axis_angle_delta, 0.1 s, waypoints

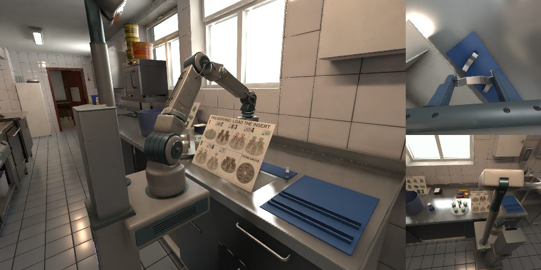R 602 56 138, 0 0 -100, 85 -52 0, 64. Base. Camera -233 -610 429, 59 76 -25, 78 -62 -3

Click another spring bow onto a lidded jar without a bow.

position: -1.3 8.9 2.9; rotation: 0.00 0.01 -1.00 12.1; gripper: 5.4
base: 0.0 0.0 0.0
